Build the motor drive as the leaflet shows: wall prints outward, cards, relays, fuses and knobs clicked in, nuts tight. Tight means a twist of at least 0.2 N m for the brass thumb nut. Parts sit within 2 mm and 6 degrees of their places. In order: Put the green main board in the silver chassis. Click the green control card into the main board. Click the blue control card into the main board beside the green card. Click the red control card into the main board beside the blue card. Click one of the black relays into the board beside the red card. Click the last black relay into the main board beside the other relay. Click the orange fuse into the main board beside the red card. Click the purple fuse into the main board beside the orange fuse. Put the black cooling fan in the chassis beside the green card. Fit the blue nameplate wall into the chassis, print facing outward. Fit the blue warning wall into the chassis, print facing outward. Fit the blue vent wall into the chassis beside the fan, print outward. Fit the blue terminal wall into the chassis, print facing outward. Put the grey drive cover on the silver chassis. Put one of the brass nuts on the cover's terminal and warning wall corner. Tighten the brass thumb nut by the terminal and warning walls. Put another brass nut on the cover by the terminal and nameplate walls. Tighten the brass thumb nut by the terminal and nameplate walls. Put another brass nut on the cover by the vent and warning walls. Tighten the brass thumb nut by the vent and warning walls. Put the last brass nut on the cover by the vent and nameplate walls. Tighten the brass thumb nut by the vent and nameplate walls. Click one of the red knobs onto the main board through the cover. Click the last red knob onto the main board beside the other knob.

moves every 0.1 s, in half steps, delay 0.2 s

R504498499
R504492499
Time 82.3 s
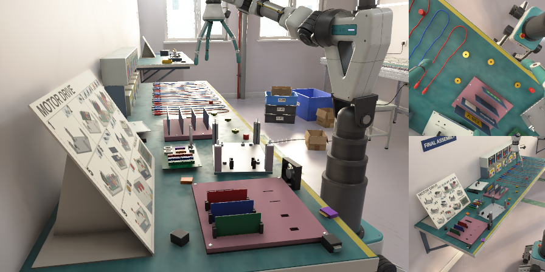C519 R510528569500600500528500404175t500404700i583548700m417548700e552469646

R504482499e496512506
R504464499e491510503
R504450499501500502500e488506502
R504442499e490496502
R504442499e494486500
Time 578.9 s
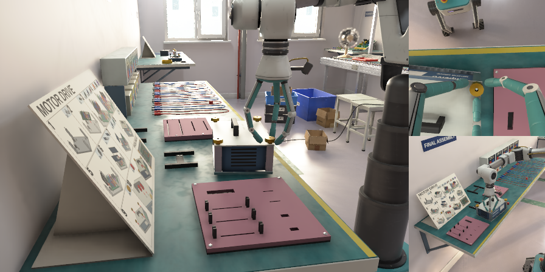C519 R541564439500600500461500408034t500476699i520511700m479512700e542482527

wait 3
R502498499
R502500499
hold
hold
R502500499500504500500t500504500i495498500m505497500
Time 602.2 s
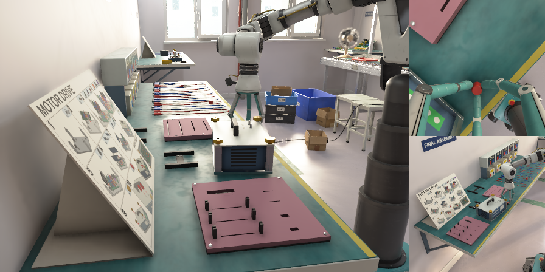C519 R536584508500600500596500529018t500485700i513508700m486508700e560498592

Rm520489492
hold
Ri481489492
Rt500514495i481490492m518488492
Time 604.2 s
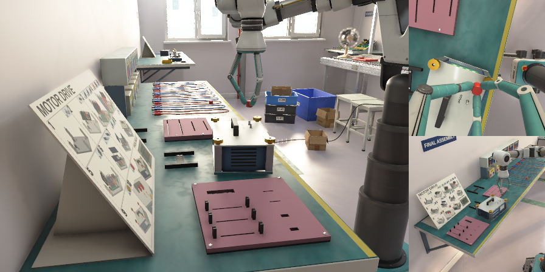C519 R534551486500600500598500478014t500487699i511506699m488507699e548490574

R500528453499532503500
R500534472499518503500
R502526489
hold
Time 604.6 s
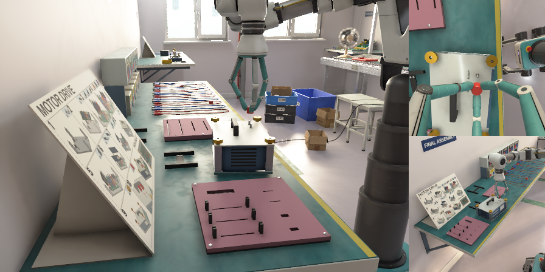C519 R534554476500600500589500455014t500487699i511507699m488507699e546493564

hold
hold
hold
R503498514
R503500525
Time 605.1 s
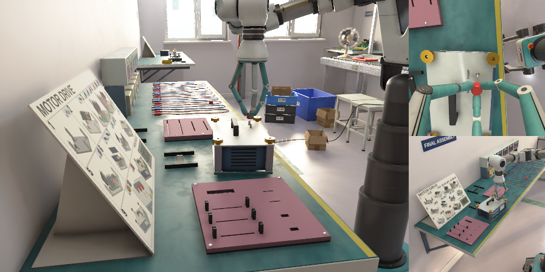C519 R534557475500600500588500453014t500487699i511507699m488507699e546494563

R504504528
R505508519
R503510509
R503510503
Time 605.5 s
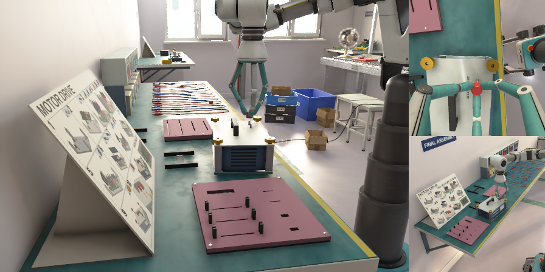C519 R534558479500600500588500453014t500487699i511507699m488507699e547494566

R502512499
R504512499
R504512499
R504510499
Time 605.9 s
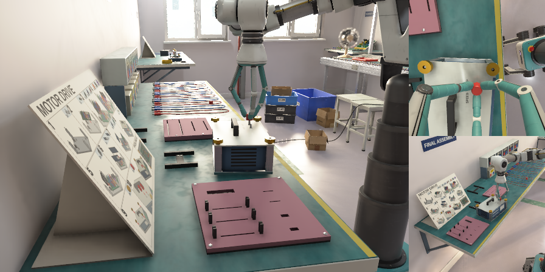C519 R534560480500600500588500453014t500487699i511507699m488507699e547495568

hold
R502502499t500514495i481488491m520488491
R502500499
hold
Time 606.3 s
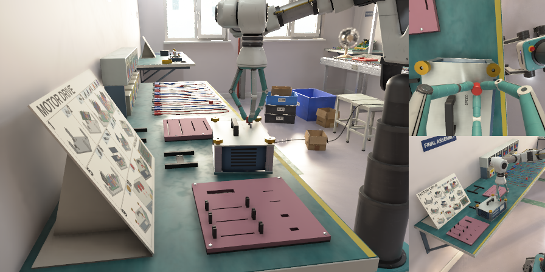C519 R534562480500600500588500453014t500487699i511507699m487507699e548496568

Ri480488491m521487491
hold
R502504499
R502512499
R502516499
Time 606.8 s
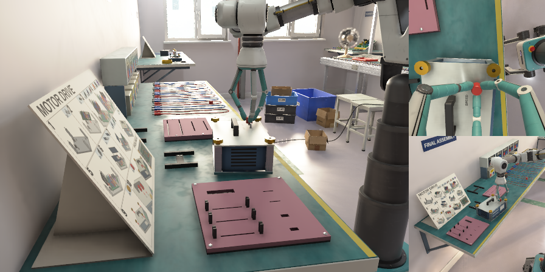C519 R534562480500600500588500453014t500487699i511506699m488507699e548496568

R504518499502502499500
R502518499t500516495i479487491m522487490
Rt500518494i478486490m524486489
R502510499t500519493i476486489m526485488
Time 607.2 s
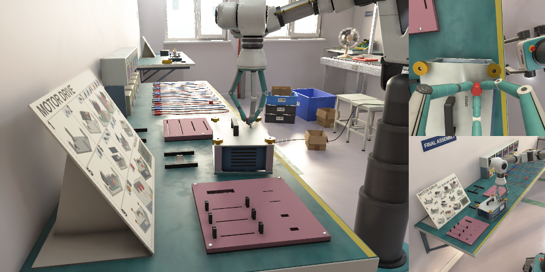C519 R534563480500600500588500453014t500486698i511506698m488507698e548497568

R503502501
Ri475487489
Rm525484488
hold
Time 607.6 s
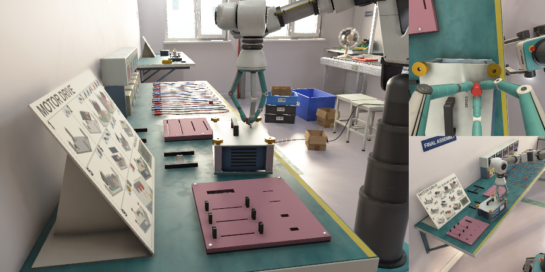C519 R534563480500600500588500453013t500487698i511505698m488507698e548497567

hold
R504500499t500510497i487493495m513491495
R502498499t500501500i500500501m501500500
Rt500499500i501500500m499501500
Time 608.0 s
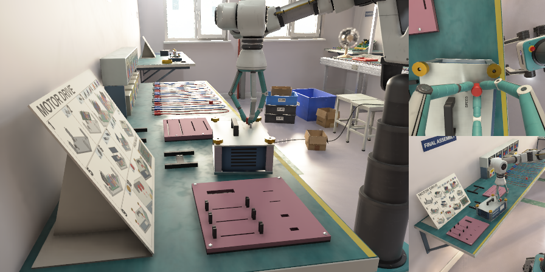C519 R534563480500600500588500453013t500487698i511505698m488507698e548497567

R502498499t500499500i501500500m499500500
Rt500498500i501500499m498500500
Rt500497500i502501500m498500500
Ri503501500m497501500
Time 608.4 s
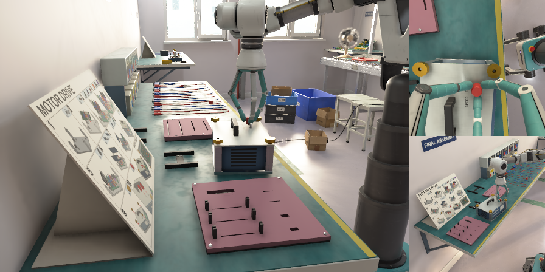C519 R534563480500600501588500453018t500485698i513507699m487509699e548497567

Ri502501500m498500500
Rt500498500i503502500m498501500
hold
Rt500498501i502502501
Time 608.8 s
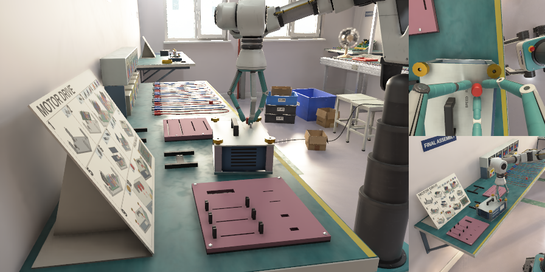C519 R534563480500600501588500453023t500482699i515508699m484510699e548497567

R504496499m499500501
R504488499t500499501
R504478499
R502470499
R502470499
